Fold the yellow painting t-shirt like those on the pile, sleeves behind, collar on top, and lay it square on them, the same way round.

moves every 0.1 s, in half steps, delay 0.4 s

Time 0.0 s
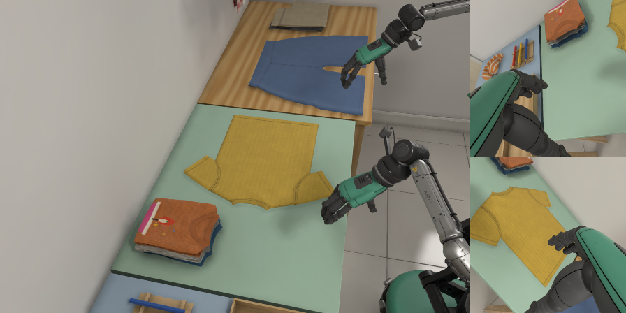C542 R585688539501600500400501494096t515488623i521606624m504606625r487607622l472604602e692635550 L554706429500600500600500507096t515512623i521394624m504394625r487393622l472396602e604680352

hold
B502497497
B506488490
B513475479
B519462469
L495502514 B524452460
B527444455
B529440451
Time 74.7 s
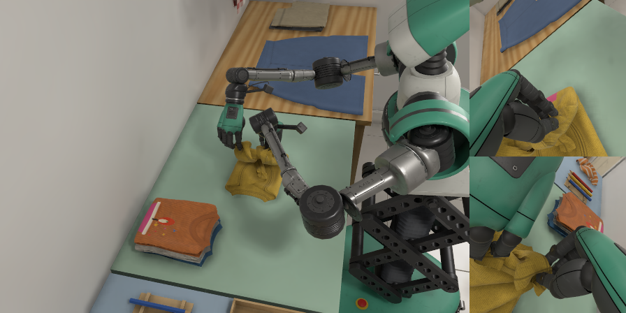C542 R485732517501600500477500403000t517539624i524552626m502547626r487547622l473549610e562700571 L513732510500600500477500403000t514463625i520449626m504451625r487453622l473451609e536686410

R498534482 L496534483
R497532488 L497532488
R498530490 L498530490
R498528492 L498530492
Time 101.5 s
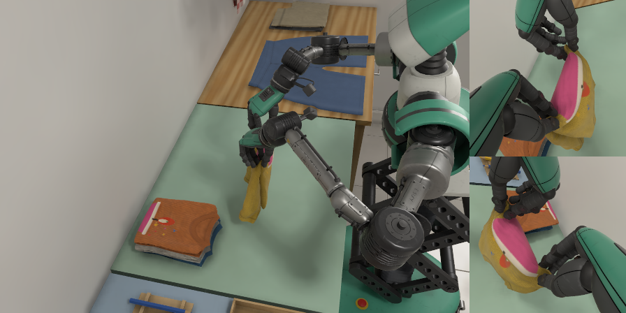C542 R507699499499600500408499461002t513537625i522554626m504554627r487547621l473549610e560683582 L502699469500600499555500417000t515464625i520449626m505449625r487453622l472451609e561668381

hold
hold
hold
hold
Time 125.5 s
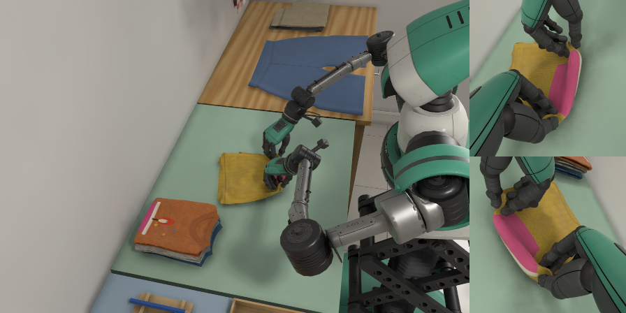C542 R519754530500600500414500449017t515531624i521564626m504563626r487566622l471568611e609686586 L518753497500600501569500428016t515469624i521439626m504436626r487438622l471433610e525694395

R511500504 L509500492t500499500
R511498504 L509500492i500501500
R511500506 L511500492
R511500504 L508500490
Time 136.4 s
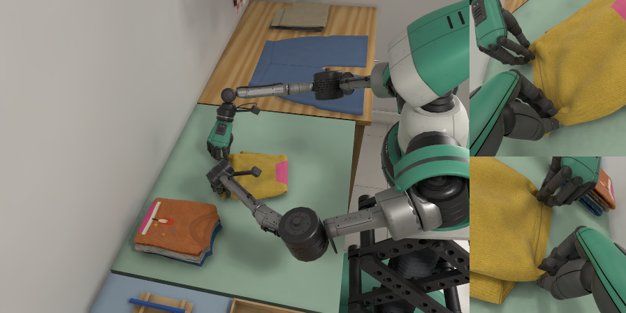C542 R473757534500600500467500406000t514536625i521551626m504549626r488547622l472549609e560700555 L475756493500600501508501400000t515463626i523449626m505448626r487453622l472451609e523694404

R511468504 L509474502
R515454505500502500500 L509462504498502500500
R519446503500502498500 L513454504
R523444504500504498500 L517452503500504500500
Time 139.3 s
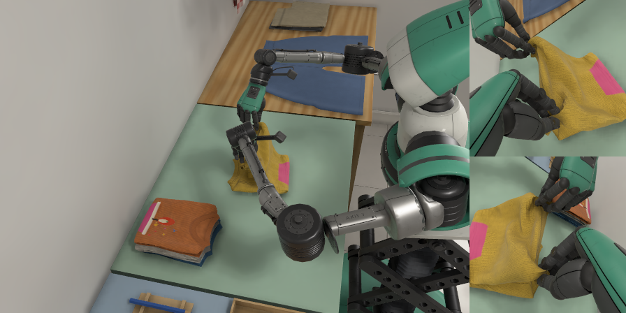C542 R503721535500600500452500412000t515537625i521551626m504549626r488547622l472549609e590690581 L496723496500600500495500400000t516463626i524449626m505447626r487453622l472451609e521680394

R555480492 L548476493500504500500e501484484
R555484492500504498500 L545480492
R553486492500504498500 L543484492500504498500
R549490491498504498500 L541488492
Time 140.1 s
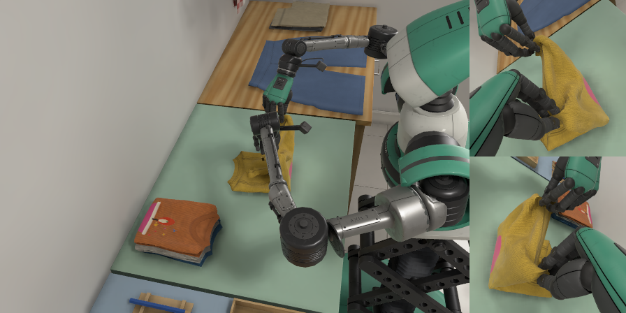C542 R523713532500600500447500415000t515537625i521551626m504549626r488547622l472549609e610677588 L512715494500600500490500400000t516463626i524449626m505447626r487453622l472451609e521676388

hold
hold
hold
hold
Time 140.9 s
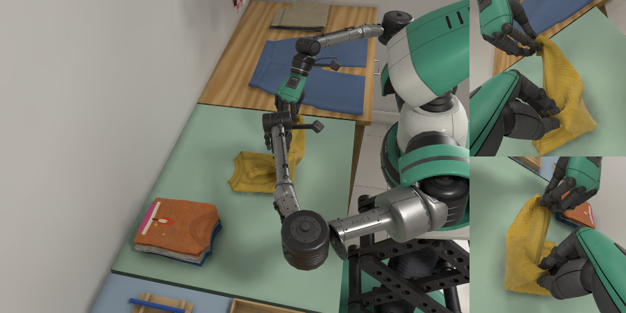C542 R530712531500600500445500416000t515537625i521551626m504549626r488547622l472549609e616670588 L519713493500600500489500401000t516463626i524449626m505447626r487453622l472451609e522676387

R493520503 L500516500
R488522502500498500500 L500518500
R486522503 L500520500
R482522503500498500500 L498520498
R477518506500498500500 L494518501
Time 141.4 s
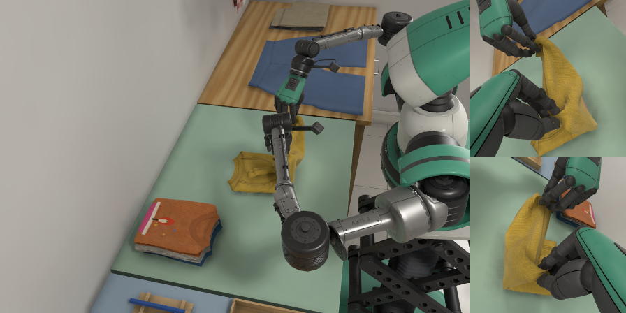C542 R530715531500600500445500416000t515537625i521551626m504549626r488547622l472549609e616671588 L519716493500600500489500401000t516463626i524449626m505447626r487453622l472451609e522677387

R469516508 L482514503
R459514510500496500500 L471512507500498502500e498500509
R449512510e453540490 L457512508e498500511
R445512510500496502500 L449514510500498500500e497502517
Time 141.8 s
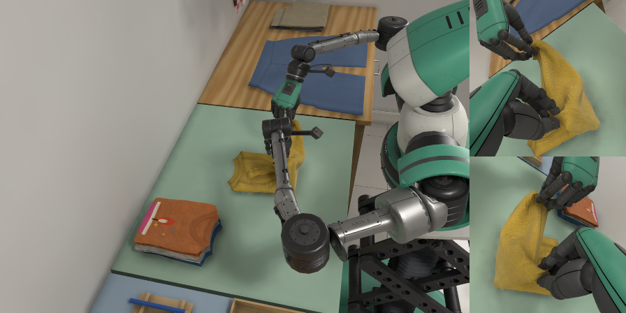C542 R526720532500600500446500416000t515537625i521551626m504549626r488547622l472549609e612677588 L518720493500600500489500401000t516463626i524449626m505448626r487453622l472451609e522679387

R447514510 L447516510
R451520509502498500500 L449520512
R453524509502498500500 L455524510
R455528508 L457528508
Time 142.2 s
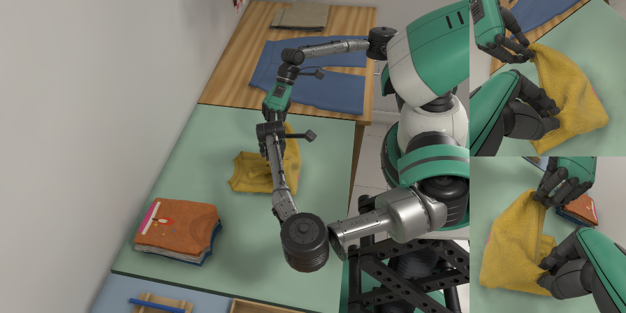C542 R516723534500600499449499414000t515537625i521551626m504549626r488547622l472549609e603684586 L510723494500600500490500401000t516463626i524449626m505448626r487453622l472451609e522679389

R457532508500498502500 L459532508
R461536507 L461536507
R465540507500498500500 L467540508
R467540506 L469540506
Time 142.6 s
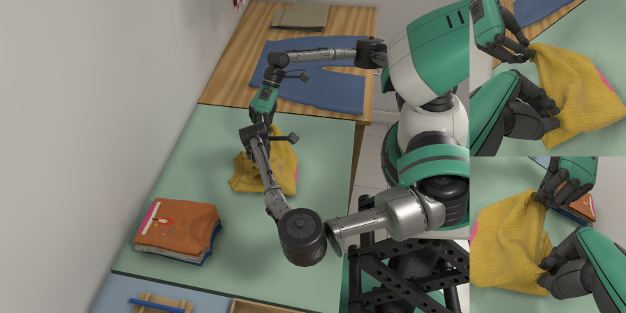C542 R506728536500600500450500414000t515537625i521551626m504549626r488547622l472549609e594691582 L501728496500600500490500401000t516463626i524449626m505448626r487453622l472451609e521682394

R469544506 L471542506
R471544506 L472544505
R474544503 L476544504e503514516
R478540502 L480542504
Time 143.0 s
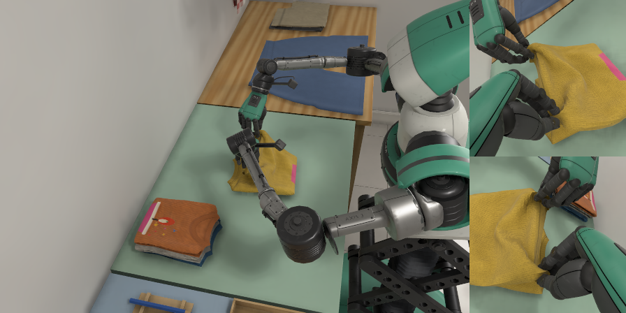C542 R500734537501600499451500413000t515537625i521551626m504549626r488547622l472549609e588695578 L494734498500600500490500401000t516463626i524449626m505448626r487453622l472451609e521686398

R486536503 L486534503
R492530501 L492530501
R496524501 L496524501
R498518500 L498520500
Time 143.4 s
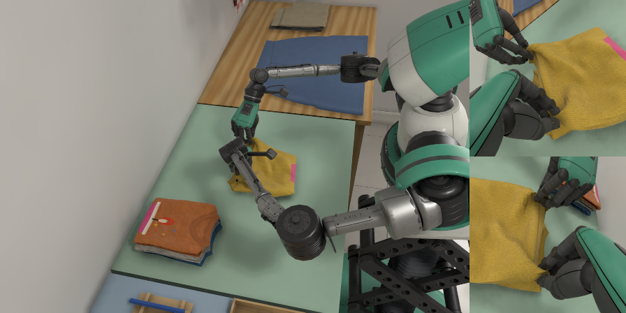C542 R493745538501600499451500413000t515537625i521551626m504549626r488547622l472549609e584699575 L488744499500600500490500401000t516463626i524449626m505448626r487453622l472451609e522689402

R498514500 L498514500
R500512500 L500512500
L500506500
R500502500
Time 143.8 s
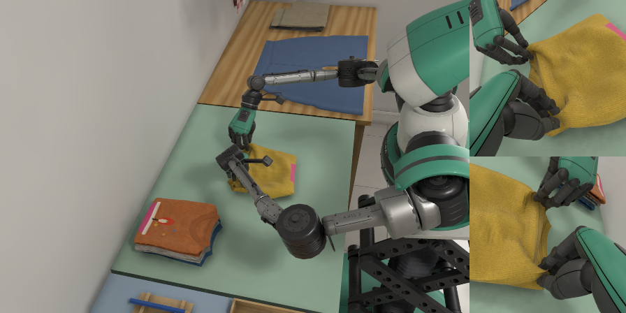C542 R492750539500600500451500413000t515537625i521551626m504549626r488547622l472549609e583701573 L487750499500600500490500401000t516463626i524449626m505448626r487453622l472451609e523692404

hold
hold
hold
hold
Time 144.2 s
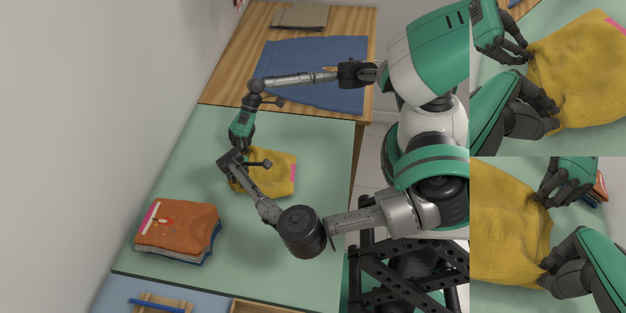C542 R492752539500600500451500413000t515537625i521551626m504549626r488547622l472549609e583702573 L487752499500600500490500401000t516463626i524449626m505448626r487453622l472451609e523692404

hold
R496500501500498500500 L496500501502496500500
R492500501500496500500 L492502501502494500500
R488502500502492500500 L488504502500490500500
R488502500502492500500 L489504504500490500500
R488502500500492500500 L489502504500490500500
R490502500500494502500 L491502504500492500500
hold
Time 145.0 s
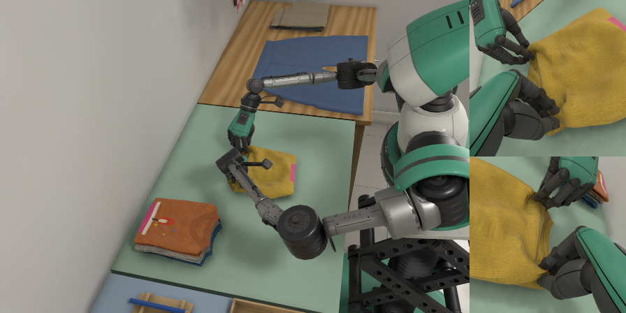C542 R490752539500600500453500412000t515537625i521551626m504549626r488547622l472549609e581702572 L485752499500600500494500400000t516463626i524449626m505448626r487453622l472451609e523693404

L498500500
hold
hold
R500500500 L500498502500498500500
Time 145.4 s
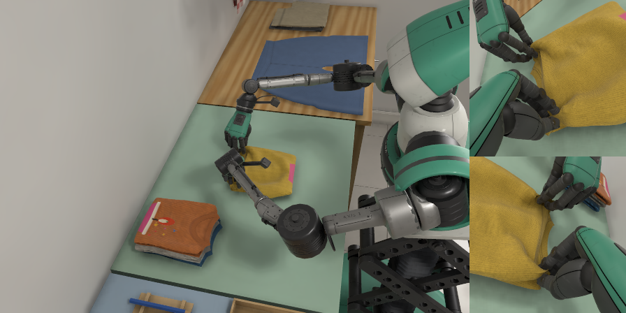C542 R488752539500600500457500410000t515537625i521551626m504549626r488547622l472549609e578702570 L483752500500600500499500400000t516463626i524449626m505447626r487453622l472451609e523693405

R498500498498498498500t503525489i498486494m501496496r500503500l499503500 L500498502500496500500t502471487i496511495m500506496r500497501l499497500
Rt501506496i500502499m500509500r499514501l498512501 L501500504502496502500t500491495i497498498m499494498r499486501l498487501
R497498496498498500500t501488500i501517500m500523502r499522501l499523501 L500500502502496502500t500511499i499481501m499485500r499475502l499480501
Rt501482501i502519500m500518501r500516500l501519500 L500500502t500517499i499484500m500482500r500483500l501480500
R499500496498498500500t501481501i500517499m500511499r501507499 L500498502500498500500t500520500i499484499m500486500r502493498l502488499
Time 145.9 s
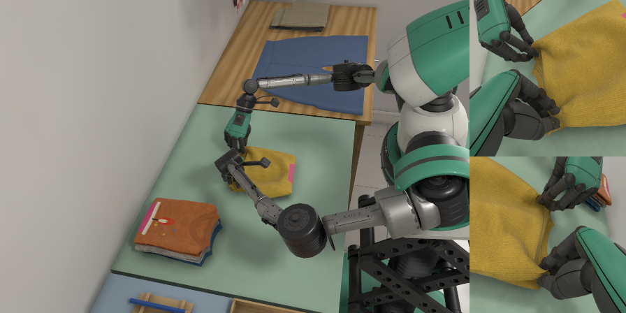C542 R488752539500600500457500410000t515537625i521551626m504549626r488547622l472549609e578702570 L483752500500600500500500400000t516463626i524449626m505447626r487453622l472451609e523692405

R499502496498498500500t500491500i500508499m500505498r501507499l501505499 L501500504502498500500t500509500i499493499m500494500r501495498l502493499
Rt500498500i500502500 L501500504502496500500i500497500m500499500
R500500498498498502500m500502500r500504500
R500500498 L500500502502498500500t500499500r500499500
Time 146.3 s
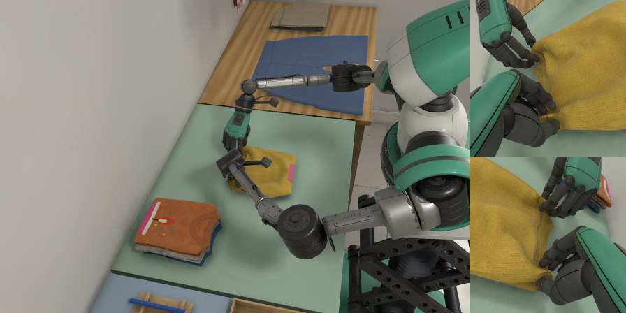C542 R488752539500600499458499409028t515526624i521568626m504569626r487567622l472571610e577702569 L483752501499600501502501400028t515474624i521432626m504431626r487431623l471430610e523693405

R500502498498498500500 L500502502
R499502496 L500504502502498500500
hold
hold
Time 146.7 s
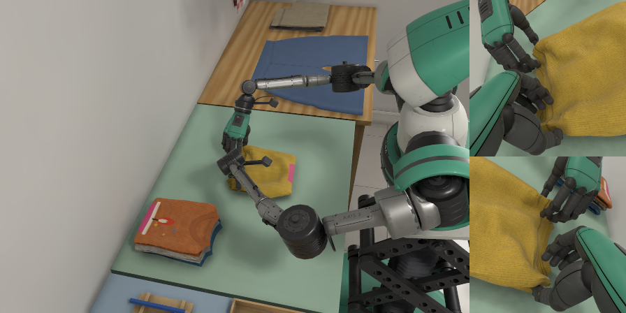C542 R487753538499600498460497408037t515521624i521572626m504573625r488573622l472574609e577703569 L483753501500600502504502400037t515479624i521427626m504428625r487427621l473425609e523693405

R502500500
hold
hold
hold
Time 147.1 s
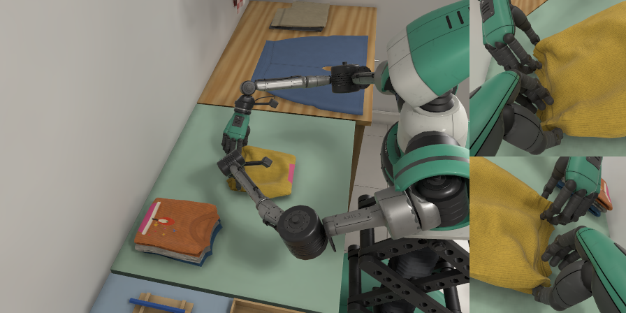C542 R487753537499600497460497408037t515521624i521572626m504573625r488573622l472574609e577703569 L483753502500600503505503400036t515479624i521427626m504428625r488427621l473425609e523694405

R502504500 L500504500
R504510499 L500510500
R506516499498500502500 L502516500
R508516499 L502516498500502500500
R506514499 L502514498
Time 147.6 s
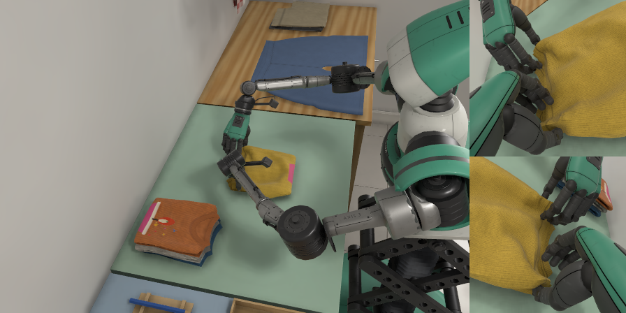C542 R487754537499600497460497408037t515521624i521572626m504573625r488573622l472574609e577703569 L483753502500600503505503400036t515479624i521427626m504428625r488427621l473425609e523694405

R502508498 L500510500
R502508498 L500510500i500501500
L500508498500500500500
R500508500
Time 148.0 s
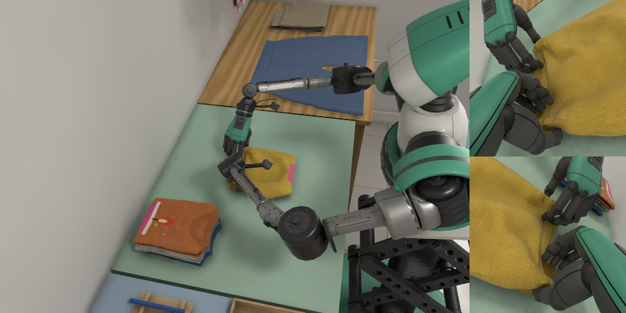C542 R489756537498600496460496408037t515521624i521572626m504573625r488573622l472574609e578704569 L483756502500600504505504400037t515479624i521427626m504428625r488427621l473425609e524695405

hold
hold
Ri500500499 L500508498m500499500
hold
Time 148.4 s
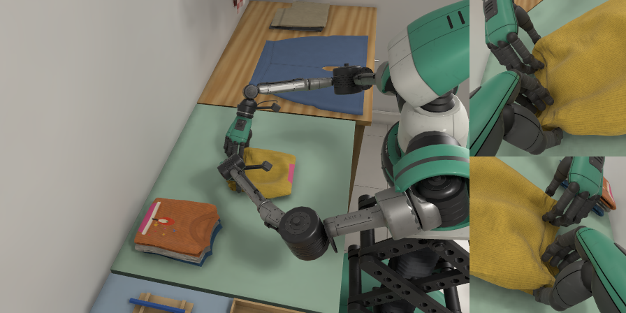C542 R489757537498600496460496408036t514521624i521572626m504573625r488573622l472574609e578704569 L483756502500600505505505400036t515479624i521428625m504428625r488427621l473425609e524696405

hold
Rt501500500
hold
Lm501499501
Rt501502500i500501500r500497500l501497500
Rt501506499i500498500m500498499r500495500l501496500 L502510498502500500500
Rt501507499 L502510498504500501500
Rl500498500 L501510496506500501500m500499500
Rt500502500m500499500 L499510496506500501500
R500508500t500500501r500499500l500499500
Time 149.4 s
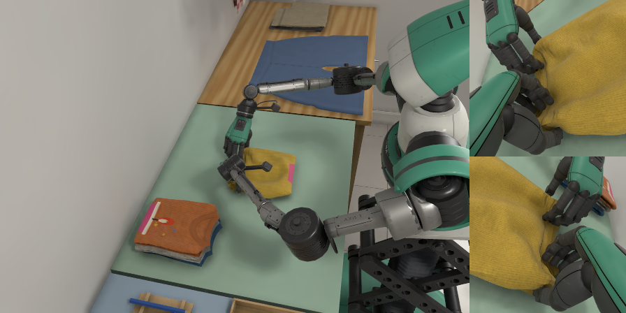C542 R489757537498600497460496408035t515523624i521572625m504572625r488570622l473572609e578704569 L483757502500600506505506400036t515479624i521428625m505428625r488427621l473425609e524696405

Rt500499501m500500501l500499500 Lm499499500
Rt500498501m500500501r500499500l500498500 Li501500499
Rr500499500 L500508500
Rm500499500r500498500 Lt499501501
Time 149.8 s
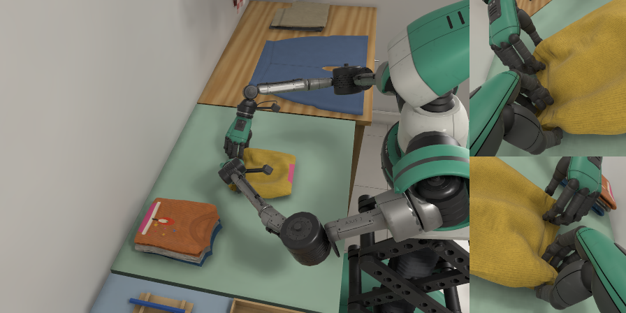C542 R489757537498600496460496408029t515527623i521571625m504570624r488568622l473570609e578705568 L483757502499599510505510401036t515478624i521428626m505427625r488427621l473425609e525697403

Rl500499500 Lt500500501r500503500l500503500
Lt500495499i499502500m500502499r500505500l500505500
Lt500493499i499503500
Ri500500501 Lt500495499m500502500r500503500
L500508500l500501500
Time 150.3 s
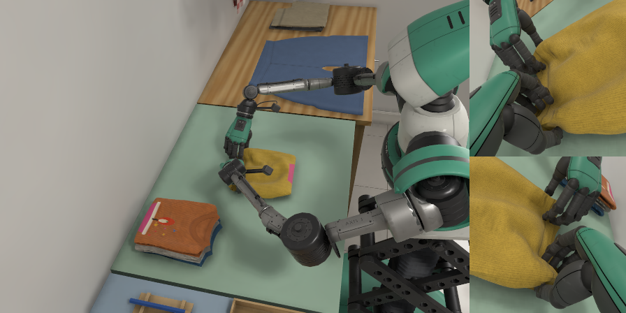C542 R489757537498600496460496408029t515526624i521571625m504570625r488565622l472568609e578705568 L483757502499600510505510401036t515478624i522427625m504427625r488429621l473427609e525697403

Lt500499500r500501500l500502500
Rm500499500l500499500 Lt500501500r500501500
Rt500501500i500498500m500498500r500499500 Lt500499500i500502500m500501500r500501500
Rt501510498i500494499m500496499 L500508502498500498500t501490498i500507499m500504499
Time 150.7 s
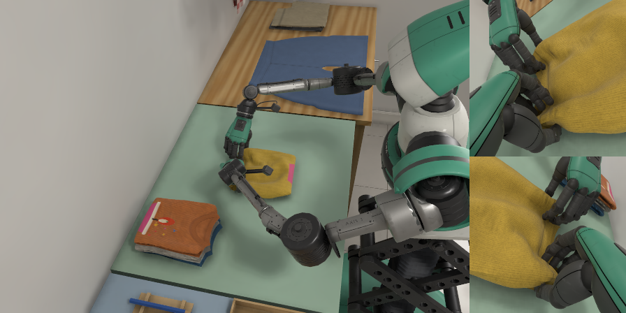C542 R488757537498600496460496408029t515526624i521571626m504570625r488565622l472567609e578705568 L483757502499599510505510401030t515474624i521429625m504429625r488433621l473431609e525697403

R500508498t502520494i499488497m500494498l500499500 L499508504495500497500t502479494i500512497m501507498
R499508496502500498500t503527490i499484495m500492497r500499500 L499508504493500497500t502475491i500515496m501508498r500501500l500501500
R499508496t502520492i499486496m500493498r500498500l500498500 L498508502t502482493i499513497m500507499r500503500l500503500
R500508498i500488497r500497500l500497500 L500508502496500501500i499512497m500506499r500504500l500503500
R500508498i500487497m500495499l500497500 L498508502496500501500t501490496m500506499l500503500
R500508498t502513495m501495499r500498500l500497500 L498508502494500499500t502488496i500512497m500506499r500503500l500503500
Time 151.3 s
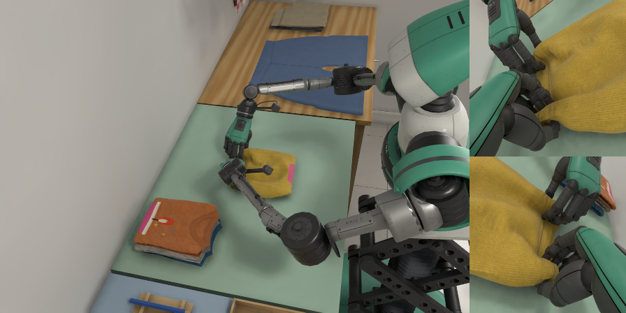C542 R488757536498600496460496408006t516543619i521564624m504563623r488564622l472566609e578705568 L483757503500600508505508400008t516457619i521435623m504434623r488434621l473432609e525697405

R499508496t502514494i500487496m501494499r500497500l500497500 L498510502t502488495i500512497m500506499l500503500
R499508496t502515494i500487496 L499510504t502486495i500513497m500506499r500503500l500503500
R499510496502500498500t502516493i499486496m500493498r500497500l500498500 L499510504t502485494i499513496m500507498
R497510496 L499508504i499513496r500502500l500502500
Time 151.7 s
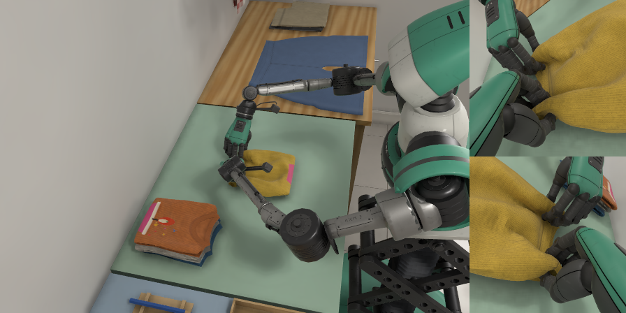C542 R488757536498600496460496408004t516543620i521562624m504561624r488561622l472563609e577705568 L483757503500600507505507400004t516456619i521437624m504437624r488438621l473436609e525697406

R497510496t502517492i499486495m500493497r500498500l500498500 L499510504496500501500t502484493i499514496m500507498r500502500l500502500
R497510496t502518492i500486495m500493497 L499510504
R500508498 L498508502t502483492i499514495m501508497r500502500l500502500
Lt502482492i499515495r500502500
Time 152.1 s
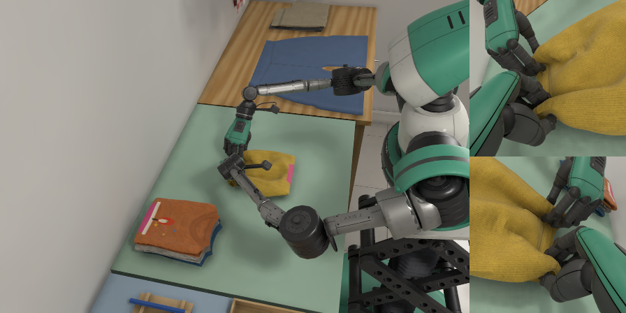C542 R488757535499600497460497408003t516543621i521561625m504560625r488558622l472560609e577705568 L483757504500600506505506400004t516457620i521438624m504438624r488441621l472439609e524696408

Rt502519492i499486495r500499500
Rl500499500 Lm500508497
Ri499485495m501492497 Ll500501500
Rt502519491r500499500
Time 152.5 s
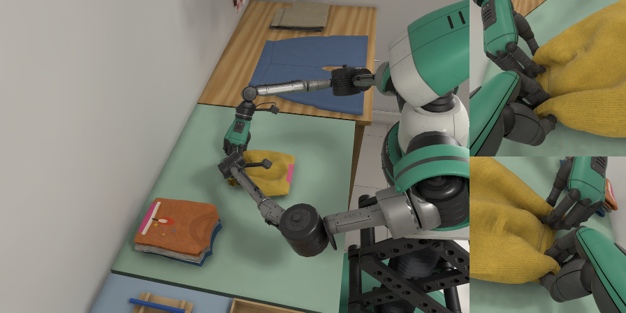C542 R488757535499600497460497408003t517543621i521561625m504560625r488556622l472558609e577705567 L483756505500600505505505400004t516458621i520439625m504439625r488444621l472442609e524696408

Rl501499500 Lt503481491r500501500
Rm500491497
R500506500504498499500t502520491i499484495l500499500 L500508500496500501500
R500498498508498499500i499484494r500499500 L500502500492500501500i500515494
R500488498508500499500l500499500 L500492500490500502500m501508497
R502478500504500501500t502521490i499483494m500491496r500498500l500499500 L500482500493500503500
R504468499503500506500 L504470499497500505500
